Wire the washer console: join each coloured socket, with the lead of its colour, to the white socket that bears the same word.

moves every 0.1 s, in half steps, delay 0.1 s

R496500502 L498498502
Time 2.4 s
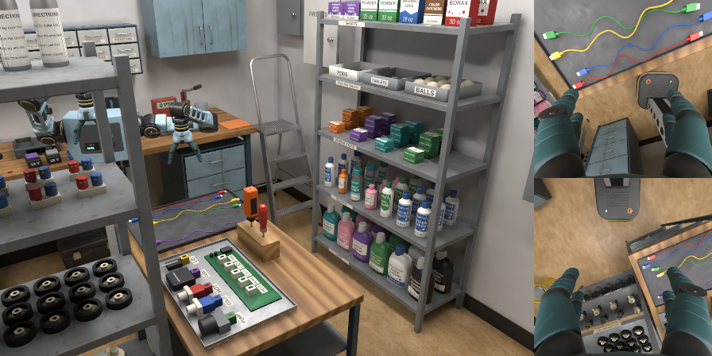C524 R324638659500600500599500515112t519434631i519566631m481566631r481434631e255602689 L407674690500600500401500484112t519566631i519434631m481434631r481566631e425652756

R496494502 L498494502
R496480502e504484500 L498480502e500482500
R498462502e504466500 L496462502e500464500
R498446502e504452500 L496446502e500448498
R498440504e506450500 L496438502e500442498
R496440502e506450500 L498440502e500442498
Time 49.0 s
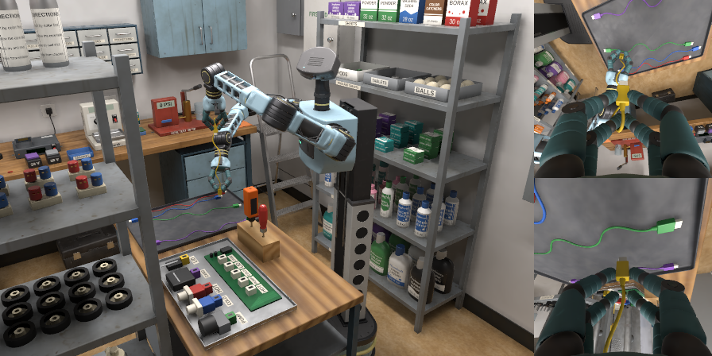C524 R447697662497579439600507504015t519484631i519515632m481514631r481486631e477633764 L448624651492594533403500476010t519513629i519487630m481496630r481504630e511598590

Rm500496500r500504500
Rm500499500r500501500
Rt500514494i500480491m500482490r500518490
Rt500526486i500463476m500466475r500534475
Rt500533479i500455463m500459463r500541463
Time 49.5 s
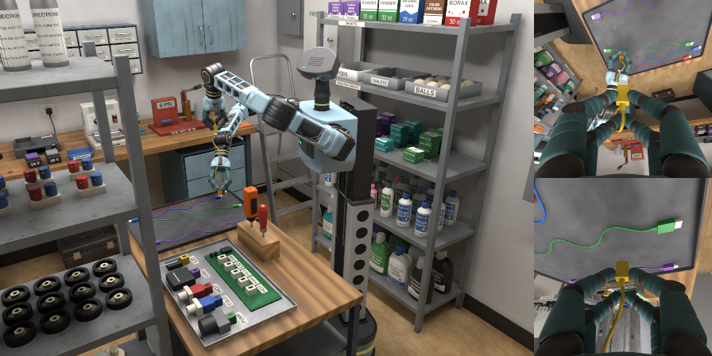C524 R447697662497579439600507504016t519483631i519515631m481509631r481491631e477633764 L448624651492594533403500476010t519513629i519487630m481496630r481504630e511598590

R502498500t500531481m500461465r500538465
R502488506m500462465
R500476514500496500500 L504500498
R496454524502492498500 L504502490
R492438528504490498500 L504506478502500500500
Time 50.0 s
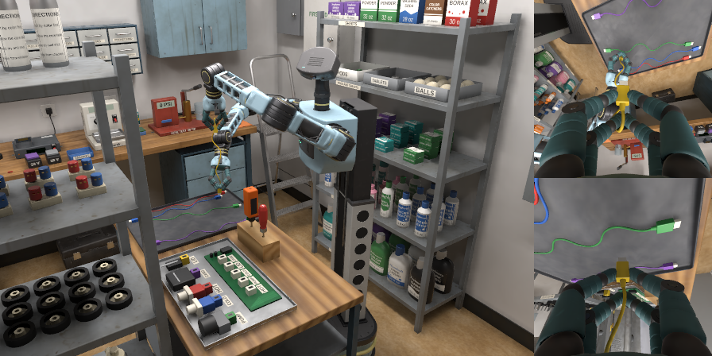C524 R447696663497579439600507504010t519487629i519513630m481505628r481495628e478632765 L448624651492594533403500476010t519513629i519487630m481496630r481504630e511598590

R486426512504488496500e500476498 L504514460
R484422486504486496500e486468474 L506518442504498500500
R480424450504486496500e468468444 L506524428506498500500e522516444
R478424424504486498500 L506526420508498502500
R476426408504486498500 L506526420508500502500
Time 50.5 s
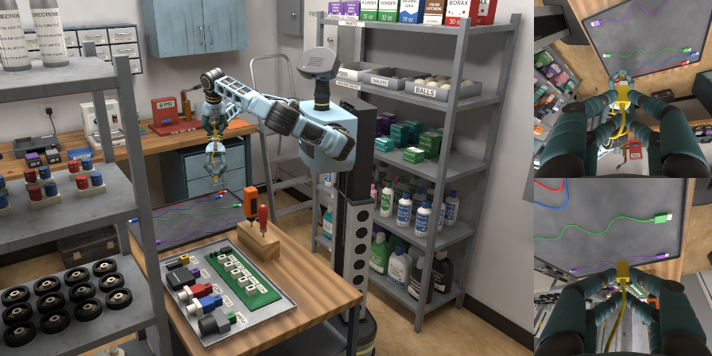C524 R443680664504581441599504514010t519487629i519513630m481505628r481495628e477627763 L448627642491593535403500475010t519513629i519487630m481496630r481504630e514600582

R476426404504486498500 L508528420506500500500
R476426404504486498500 L506528422506498500500
R476426406504488498500 L506528422506498500500
R478430410504488500500 L506528422506498502500
R480436416504490500500 L508526422506500502500
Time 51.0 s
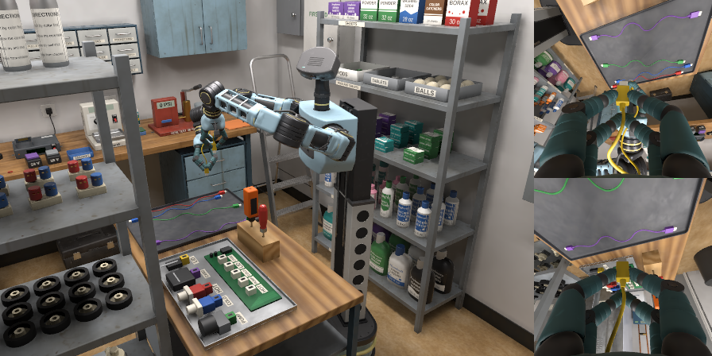C524 R437664643513583445597501525010t519487629i519513630m481505628r481495628e469621739 L449634625490591541403501474010t519513629i519487630m481496630r481504630e520606568

R484450434502492500500 L508526424506500502500
R490464454500494500500 L506526424506498500500
R494480478 L506528426506498500500
L504528426506498500500
L504528426
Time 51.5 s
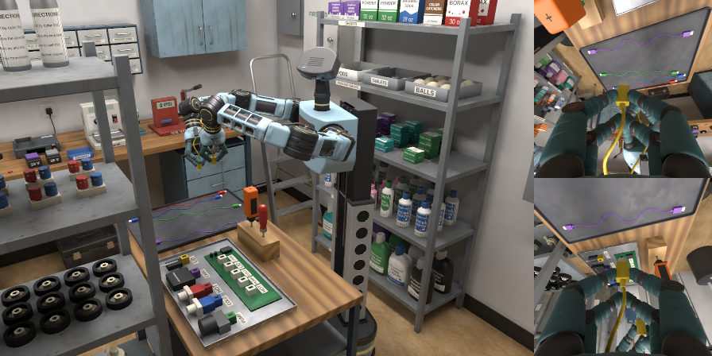C524 R434653628517584448595500531010t519487629i519513630m481505628r481495628e469618719 L450640606489588546404501473010t519513629i519487630m481496630r481504630e527613560

L504526424504498502500
Rt500529482i500456462 L506526424506498502500
L506526424506498502500
L506528426506500500500
L506528426506500500500e512514492
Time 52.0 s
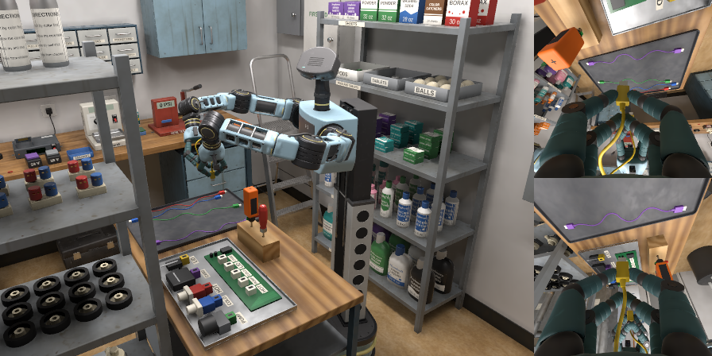C524 R434653628517584448595500531010t519487629i519513630m481505628r481495628e470618719 L451647589487586550404502472010t519513629i519487630m481496630r481504630e532618554

L506526430506498500500
L504524434504498502500
L504518450
L504512466502500500500
L504506484
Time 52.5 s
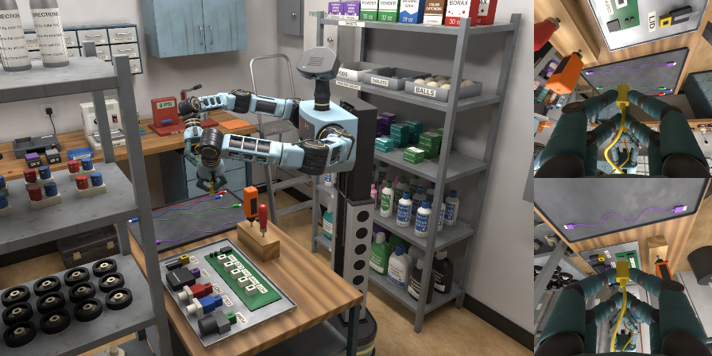C524 R433653628517584448595500531010t519487629i519513630m481505628r481495628e469618719 L452652574486583554404502472010t519513629i519487630m481496630r481504630e535621553

hold
hold
hold
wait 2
R502498506 L502496506
L500496508
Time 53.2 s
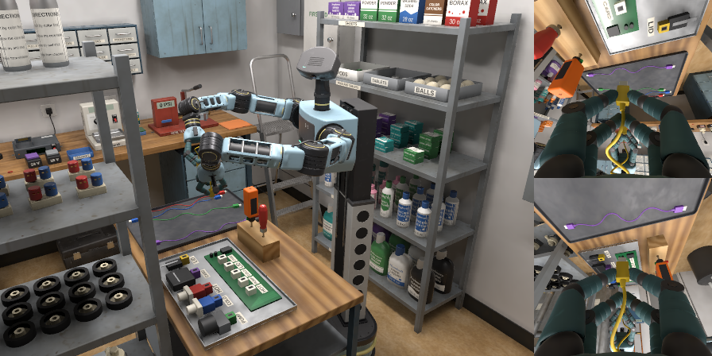C524 R433653628517584448595500531010t519487629i519513630m481505628r481495628e469618719 L452654571487583554404503472010t519513629i519487630m481496630r481504630e534622553

hold
hold
hold
hold
Rt500529483i500456461 B501499507
B504498522
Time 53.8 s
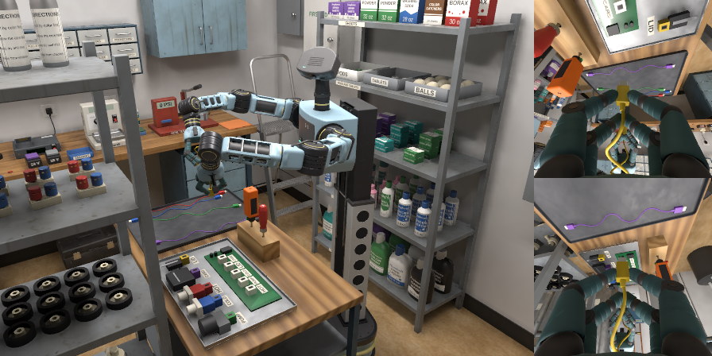C524 R433653629517584448595500531010t519487629i519513630m481505628r481495628e469618719 L452653571486583554404503472010t519513629i519487630m481496630r481504630e534622553

B508497540
L502500500 B510496554
B511495560
B511495558
R504498506 B509496548
